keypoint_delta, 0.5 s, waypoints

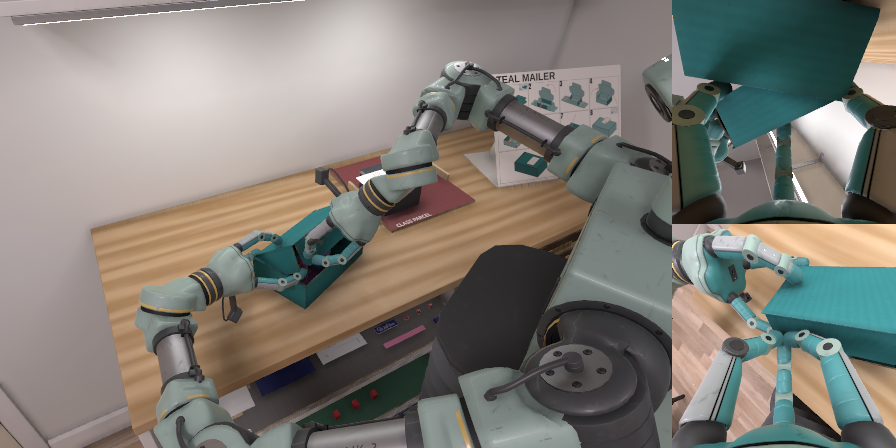R -26 527 585, -63 78 2, 67 53 52, 3, tips 0 -10 146, 7 4 145, -9 5 147. L -102 548 623, 61 13 78, -66 63 41, 86, tips 0 71 146, 62 -34 146, -9 -6 147. Base. Camera 650, 2 62 79, 100 -3 0

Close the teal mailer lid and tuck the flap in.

R501508499488489504493494510t500500500i505504503m501500500 L500500500504498497497502502t500498501i498500500m500500500 B500500500
